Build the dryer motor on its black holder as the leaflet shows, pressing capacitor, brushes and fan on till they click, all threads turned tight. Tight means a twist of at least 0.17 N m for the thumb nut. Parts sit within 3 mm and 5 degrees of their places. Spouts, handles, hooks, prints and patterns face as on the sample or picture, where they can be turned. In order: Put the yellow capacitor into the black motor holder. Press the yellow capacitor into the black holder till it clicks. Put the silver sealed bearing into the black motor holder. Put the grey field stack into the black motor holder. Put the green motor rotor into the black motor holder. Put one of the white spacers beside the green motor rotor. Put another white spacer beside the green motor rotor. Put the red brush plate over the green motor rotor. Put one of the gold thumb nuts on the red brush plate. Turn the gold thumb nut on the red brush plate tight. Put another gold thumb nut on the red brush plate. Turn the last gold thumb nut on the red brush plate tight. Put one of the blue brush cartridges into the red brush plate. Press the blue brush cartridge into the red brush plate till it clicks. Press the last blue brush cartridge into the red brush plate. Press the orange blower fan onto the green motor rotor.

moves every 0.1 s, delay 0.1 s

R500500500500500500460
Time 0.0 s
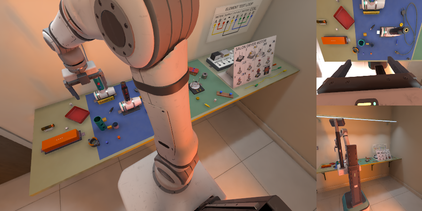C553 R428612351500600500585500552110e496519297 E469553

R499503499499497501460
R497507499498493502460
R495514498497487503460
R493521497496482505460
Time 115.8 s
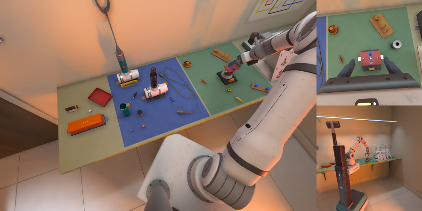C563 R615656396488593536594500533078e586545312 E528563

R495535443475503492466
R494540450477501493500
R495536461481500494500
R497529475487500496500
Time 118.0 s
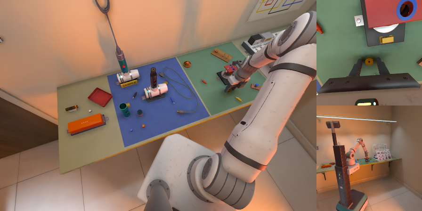C563 R613686374500600500595500530044e587556321 E528563

R500500500500500500460
R500500500500500500467
hold
hold
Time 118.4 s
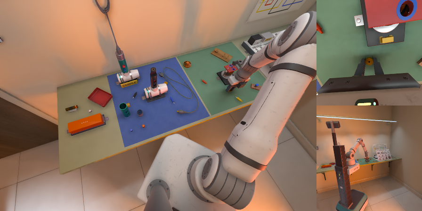C563 R613686374500600500595500530023e587556321 E528563

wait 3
R500490500500498500500
R500480501500494500500
R502471504500487500500
R504470508501480500500
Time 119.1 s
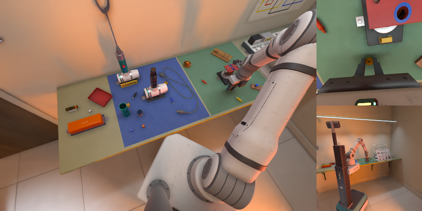C563 R614682374500600500594500535023e585552319 E528563

R507472513501474500500
R509475515501470500500
R509476516500468501500
R509476516500468501500
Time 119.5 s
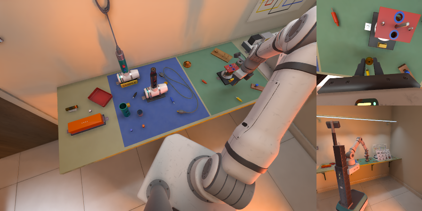C563 R616671379499600501575500567023e585550317 E528563

R509475517500469500500
R509475518501469500500
R508476519500469500500
R507479520500469500500
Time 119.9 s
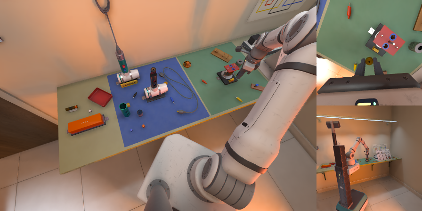C563 R620661386498600501539500592023e585551318 E528563

R506482523500469500500
R504484524500468499500
R503485525500468499500
R501487525501469499500
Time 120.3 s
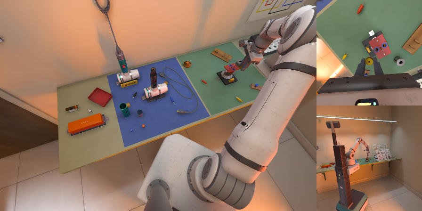C563 R622654395499600500497500600023e585555321 E528563

R501493525501469500500
R500500523501470500500
R500514518500476500500
R499525511500483499500
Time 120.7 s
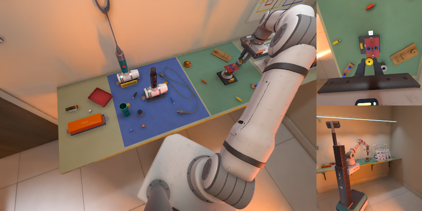C563 R622652405500600500456500590023e585562327 E528563

R500527504500491499500
R500519501
R500509499501500500500
hold
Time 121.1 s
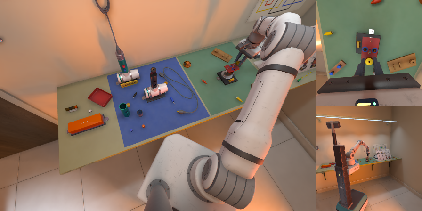C563 R622661407500600500446500584023e586566329 E528563

hold
R500500500
hold
R500501500
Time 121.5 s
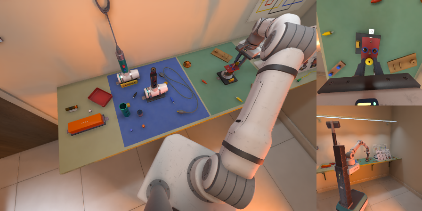C563 R622661407500600500447500585023e586566329 E528563

R500503500
R500505500
R500506500
R500506500
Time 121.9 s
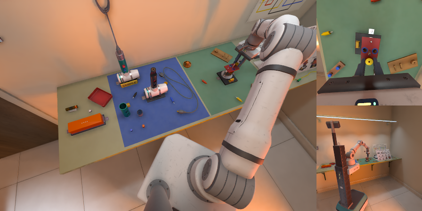C563 R622663407500600500447500585023e586567329 E528563

R500507500
R500505500
hold
hold
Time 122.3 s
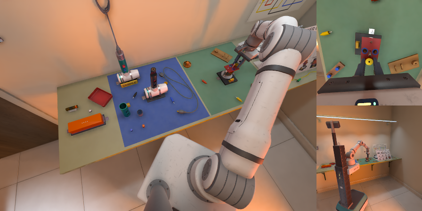C563 R622664407500600500447500585023e587568330 E528563

R499503500500523500500
R499503500500547500500
R499503500500561500500
R499503501500563500500
R499502501500563500500
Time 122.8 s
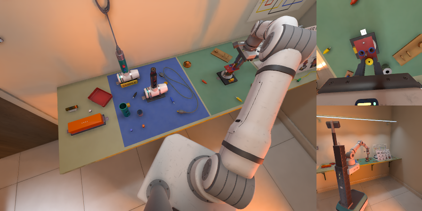C563 R622664407500600500504500600023e586568330 E528563

R499502501500563500500
R499502501500562500500
R499501501500563500500
R500501501500563500500
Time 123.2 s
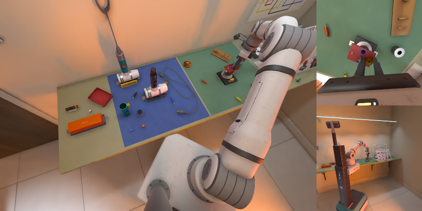C563 R622664407500600500578500563023e587568330 E528563

R500501501500563500500
R500501501500562500500
R500500501500563500500
R500500501500563500500
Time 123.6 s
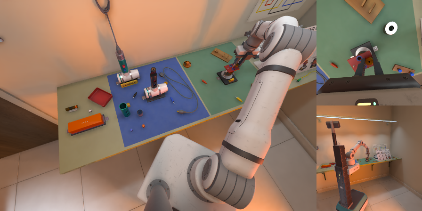C563 R622664407500600500598500482023e587568330 E528563

R500500501500563500500
R500499501500562500500
R500499501500563500500
R500499501500563500500
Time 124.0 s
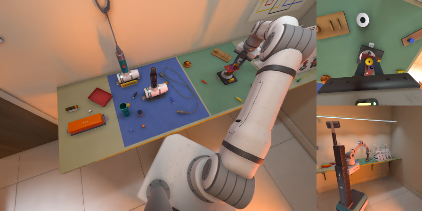C563 R622664407500600501552501414023e586568329 E528563

R500499501500563500500
R500498501500562500500
R500498501500559500500
R500498501500539500500
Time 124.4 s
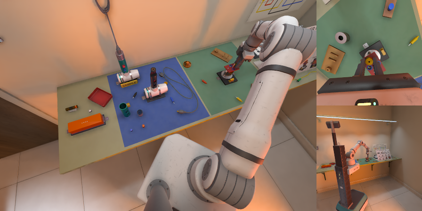C563 R622664407500600501470501405023e586567329 E528563

R500498501500517500500
hold
hold
R500500500
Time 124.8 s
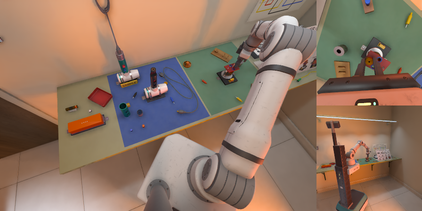C563 R622664407500600501448501415023e586567329 E528563

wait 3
R500500500500500500510
R500500500500500500507
hold
hold
R500499500500498500500
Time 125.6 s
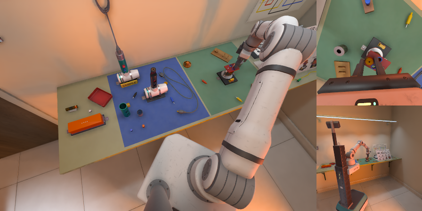C563 R622664407500600501448501415030e586568329 E528563

R500492500500480500500
R500484500500457500500
R500480500500441500500
R499483500500436500500
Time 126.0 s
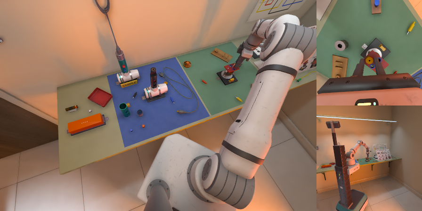C563 R622660407500600501482501402030e586566328 E528563

R500487500500435500500
R500491500500435500500
R500495499500437500500
R500499500500440500500
